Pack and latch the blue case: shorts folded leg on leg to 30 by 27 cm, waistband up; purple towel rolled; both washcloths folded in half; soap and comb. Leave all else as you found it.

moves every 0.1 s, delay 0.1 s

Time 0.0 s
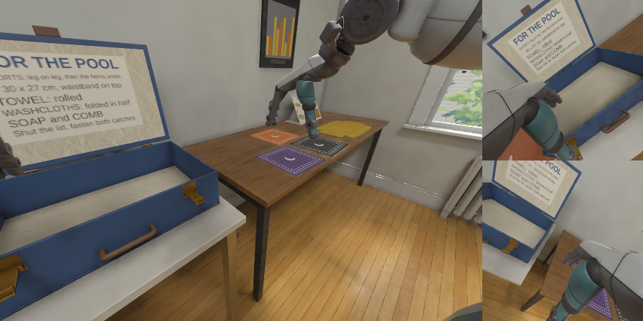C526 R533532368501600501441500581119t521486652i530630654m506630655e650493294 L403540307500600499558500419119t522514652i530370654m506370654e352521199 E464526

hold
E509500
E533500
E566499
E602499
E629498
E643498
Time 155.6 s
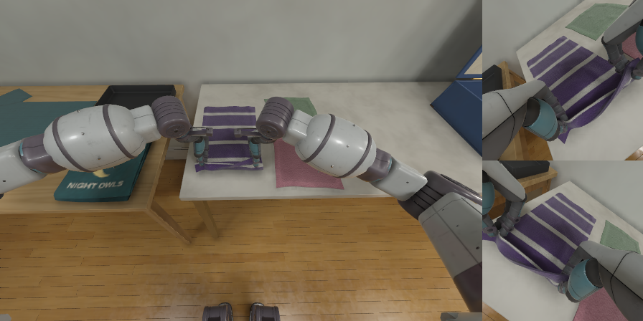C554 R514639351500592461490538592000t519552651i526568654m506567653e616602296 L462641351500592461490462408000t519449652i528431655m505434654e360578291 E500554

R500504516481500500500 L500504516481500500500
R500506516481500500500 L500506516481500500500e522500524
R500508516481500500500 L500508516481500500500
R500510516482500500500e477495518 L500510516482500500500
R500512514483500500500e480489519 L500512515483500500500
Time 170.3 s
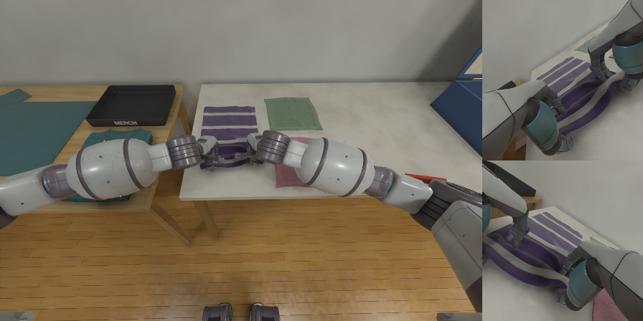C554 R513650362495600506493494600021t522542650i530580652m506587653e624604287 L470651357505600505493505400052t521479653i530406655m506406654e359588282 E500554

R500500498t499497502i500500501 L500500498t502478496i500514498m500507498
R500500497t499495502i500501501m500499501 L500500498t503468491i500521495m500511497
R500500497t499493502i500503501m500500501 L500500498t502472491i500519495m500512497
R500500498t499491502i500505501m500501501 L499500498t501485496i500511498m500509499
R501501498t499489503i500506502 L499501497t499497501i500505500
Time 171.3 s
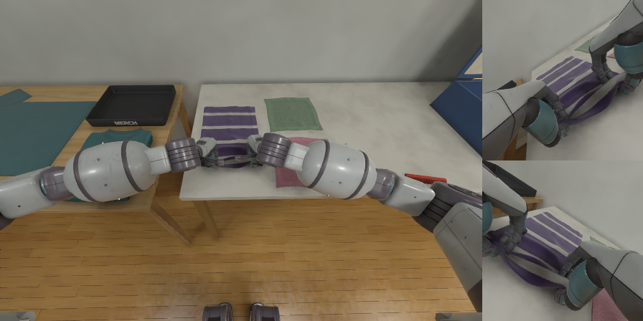C554 R513650360495600506493494600030t521533653i530583655m506584655e625604286 L470651355505600505493505400011t523454650i530424653m506421653e359589281 E500554

R500501497t500503499m500499499 Lt499509502i500496501m500499501
R500501497t501508498i500494499m500497499 L500501498t499508502m500499501
Rt501513497i500491498m500496499 L500500498i500497501m500499501
R500501499t501510498i500493498
Rt500506499 Lm500500501
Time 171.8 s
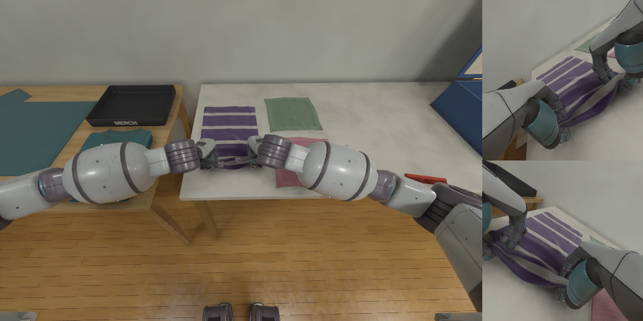C554 R513650359495600506493494600018t522541652i530577654m506581654e625604286 L470651354505600505493506400024t521464653i530420654m506419654e358589281 E500554

Rt499501500i500499500
Rt499498501i500500501
Rt499498501i500501500m500499500 L500501500i499500500
Rt499498501i500501500
Rt499498500 Lt500499500m500501500
R500501499 Lt500498500i500501500
R500501498t500498501i500502501m500501501 Lt501494499i500504499m500503499
R500501497i500500501m500497501 L500501499t501490497i500507498m500504498
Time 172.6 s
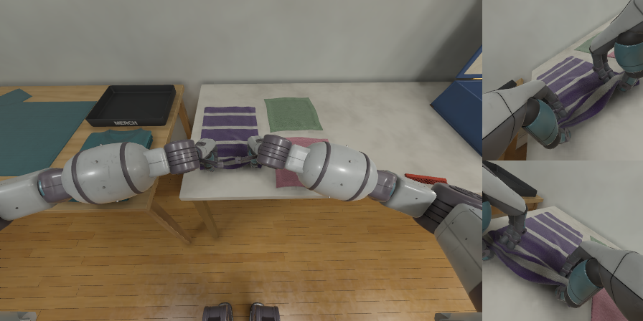C554 R513650358495600506493494600017t522541652i530576654m506580654e625604286 L470651354505600505493506400025t521464653i529419655m506420655e358589281 E500554

R499501497m500499500 Lt501488497i500508498m500505499
R499501497t500506499i500496499m500497499 Lm500503499
R499501497t501512497i500492498m500495498 Lt500495499
R500501497t501512497 L500500499t500496499i500504499m500502499
R500501497i500494498 Li500505499
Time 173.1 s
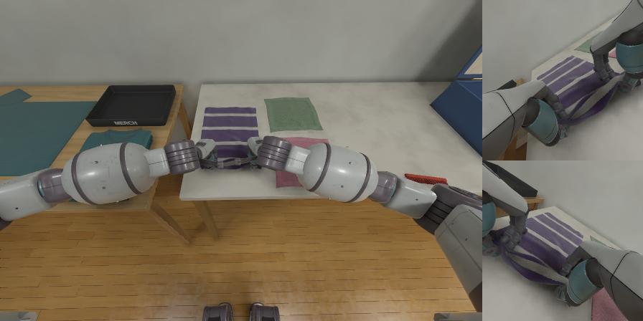C554 R513649357495600506493494600013t522543653i530574654m506579654e625604285 L470651353505600505493505400010t523455651i529424654m506423653e358589281 E500554

R500501497 Lt500496499m500503500
R499501497t500508497i500494498m500497499
R499501497 Lt500496499
R499501497t500507498 L500501499t500495499i500505499m500503499
R500501497
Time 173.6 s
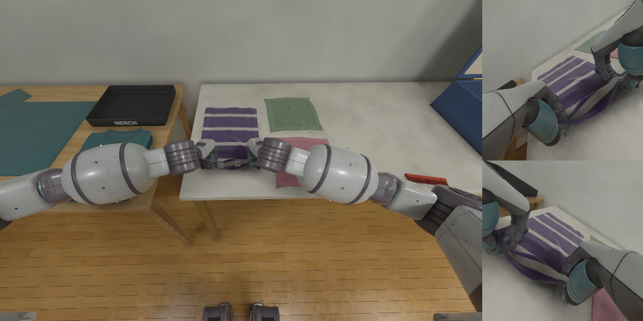C554 R512650356495600506493494600009t522546652i530573654m506576653e626605285 L470651353505600505493505400009t523454651i529425654m506425654e358589280 E500554

hold
Lt499495499i500506498m500503499
hold
hold
R500500501497500500500 L500500501497500500500t499494498
R500499502494500500500e498494509 L500500502494500500500
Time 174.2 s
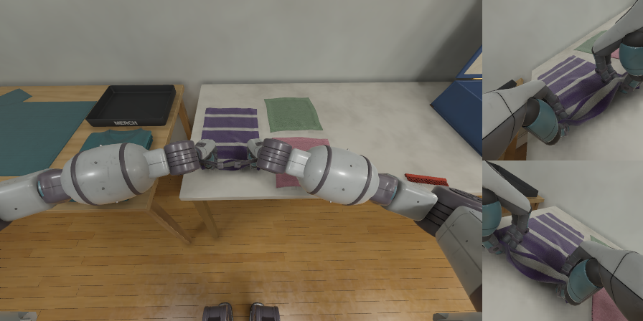C554 R512650355495600505493494600008t522546652i530573654m506576653e626605284 L470651353505600505493505400008t523453652i529426654m505425654e358589280 E500554

R500498504490500500500 L499498504490500500500
R501498505486500500500 L499498506486500500500e505489515
R502497506483500500500 L498497507483500500500e507487518
R502496507482500500500m500498500 L498497507482500500500e509489519
R501497506481500500500 L499497507482500500500e511492519
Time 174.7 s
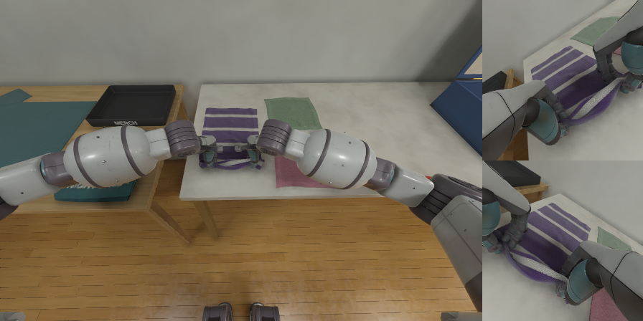C554 R513648356495599484493516599008t522545652i530573654m506575653e624601290 L469650354505598483493483402007t523453651i529426654m505426654e360585286 E500554

R500496507481500500500 L499496507482500500500
R500497506481500500500t500509498m500498500 L500496507481500500500
R501497506482500500500 L500498507481500500500m500502500
R500498507482500500500t500510497i500494499 L500498508481500500500
R500498507481500499500m500498500 L500498508482500500500i500505499
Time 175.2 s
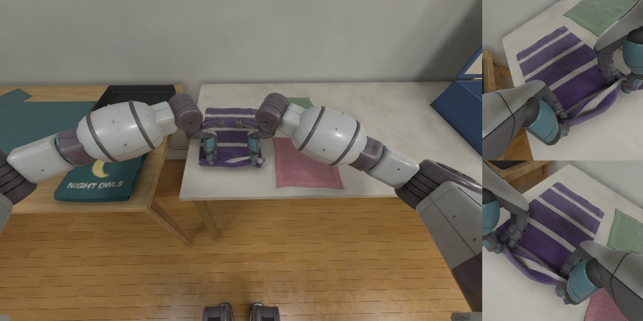C554 R513646357494588453493546588008t522545653i530572653m506574654e617598298 L469648356506588453493453412006t523453652i529426654m505427654e366582295 E500554

R500498507481500499500 L500498508482500500500i500506499m501502499
R500498507482500500500t501511497i499493498m500497499 L500499507482500500500
R500500506483500500500 L500499507483500500500t500493498m500502499
R500499505485500500500 L500498507485501500500
R500500504488500500500 L500499505488501500500e516498514
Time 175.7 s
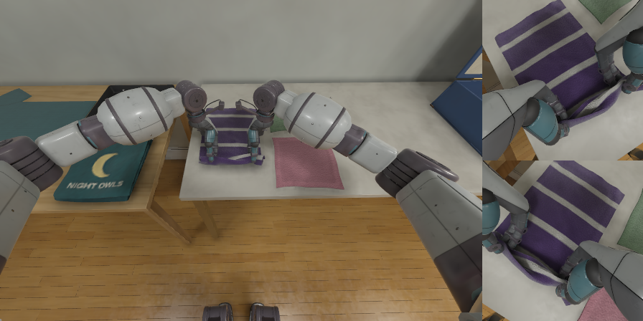C554 R513645360495569428493572569007t521545653i529571654m506573654e607597306 L469646359506569428493428430006t522454652i530428654m506428653e376583304 E500554

R500500503492500500500 L500500503491500501500m500502500
R500500501495500500500t501512496
hold
L500500500500500500500t500492498i500505498m500502499
hold
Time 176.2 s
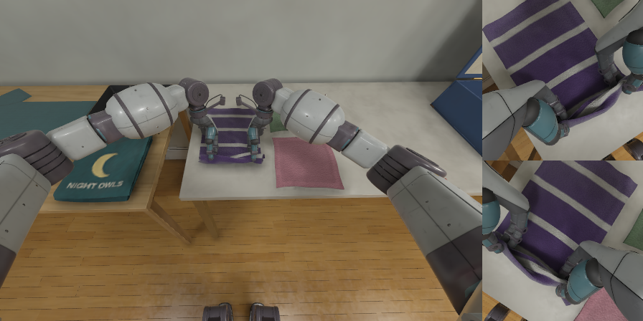C554 R513644360494561421493579561007t521544653i529571654m506573653e602597309 L469646359505561421493422438006t522455652i530428654m506428654e381582308 E500554

hold
hold
R500500504e499495503 L500500504
R500500508 L500500507
R500500510 L500500510
R500502509 L500501509
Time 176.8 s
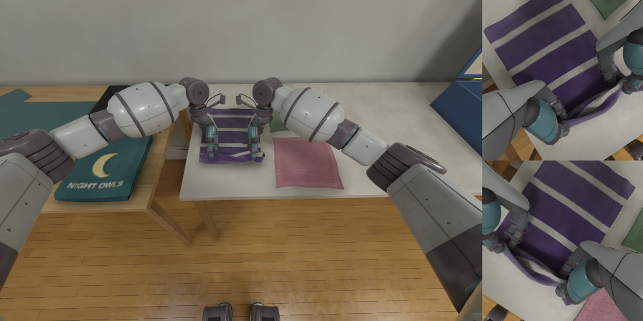C554 R513644363494561421493579561007t521544653i529571654m506573653e602596310 L469646362505561421493421438006t522454652i530428654m505428654e382582309 E500554

R500501506 L500500506
L500500502
hold
hold
hold
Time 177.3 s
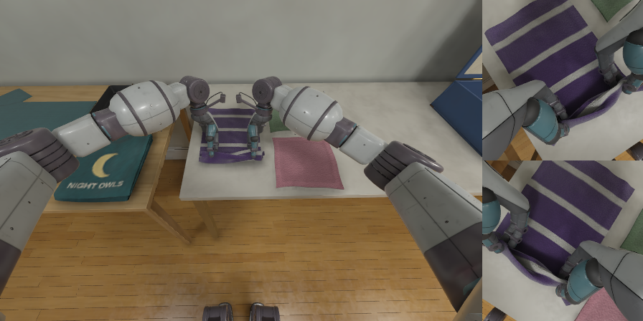C554 R513645364494561421493579561007t521544653i529571654m506573653e600596311 L469646364505561421493421439006t522454652i530428654m505428654e384582310 E500554

R500499500t501511497m500498500 L500499500t500493498i500505499
R500499499t501505498i500498499m500499500 L500498499t500498499i500502500m501500500
R500498498t500497500i500504501m500503501 Lt499506501i500496501m500495501
R501498498i500503501m500502501 L500498498t499505501i500497501m500497501
R501498499t500494500i501506501m500505501 L500498498t499508501i500494501m500493501
R500498499t500494500i501506500m500505500 L500498498t500507500i500495500m500495500
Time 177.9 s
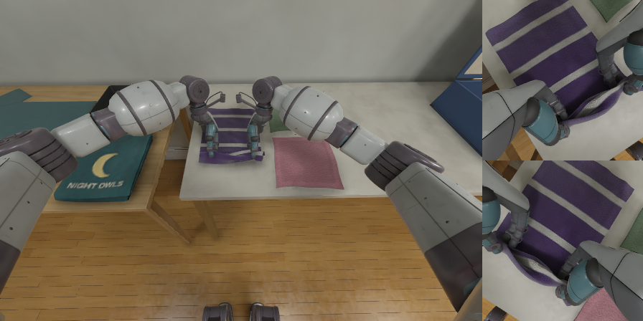C554 R513644364494561421493579561012t521542653i529574655m506575654e601595311 L469646363505561421493421438013t522458653i530425655m506425654e383582310 E500554

Rm500503500 Lt500504500
Rt500499500i500502500
hold
Ri500499500
hold
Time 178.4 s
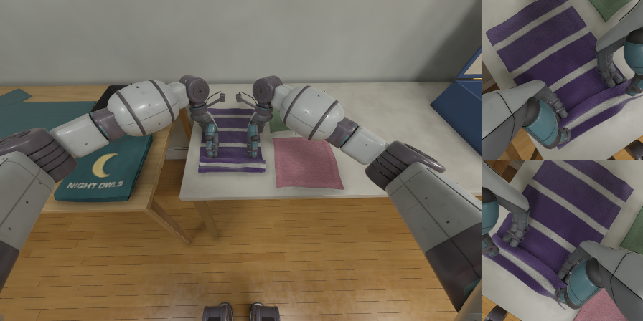C554 R513644363494561421493579561022t521537653i530580655m506579654e601595311 L469645363505561421493421438024t521464653i530420655m506420654e383582309 E500554

hold
hold
R500500499
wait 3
R500500509 L500500509
R500500518501500500500t500499500i500501500m500502500 L500500518t500501500i500499500m500499500
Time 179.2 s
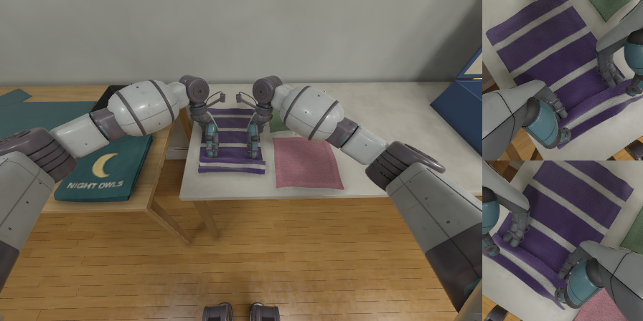C554 R513644363494561421493579561021t521537653i530579655m506579654e601595311 L469645363505561421493421438024t521464653i530420655m506420655e383582309 E500554

R499499520504500500500 L500499520504500500500
R500498516508500500500 L500499516508500500500
R500495509512500500500t500496500i500504500m500504500 L499496509513500500500t500504500i500497500m500497500
R500493504516500500500t500499500i500501500m500501500 L499493504516500500500t500502500i500499500m500499500
R500494500517500500500t500496500i500504500m500504500 L500493500517500500500t500505500i500496500m500496500
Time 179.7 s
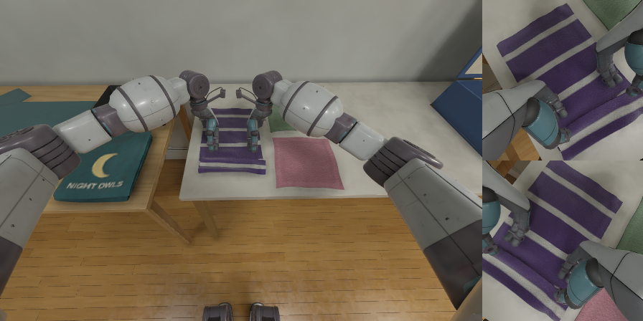C555 R513643371494568427493573568025t521536653i530580655m506581654e600593312 L469645370505568427493428431027t521465653i530418655m506418655e384580310 E500554

R500495499517500500500t500499500i500501500m500501500 L500494499517500500500t500501500i500499500m500499500
R500495499517500500500t500495500i500504500m500504500 L500495498517500500500t500504500i500496500m500496500e479495487
R500495498517500500500t500499500i499501500m500501500e521498489 L500495498517500500500t500501500i500499500m500499500e479495486
R500495496517500500500t500496500i499504500m500503500 L500495497517500500500t500504500i500496500m500496500
R501495496517500500500t500499500i500501500m500501500 L500495496517500500500t500501500i500499500m500499500
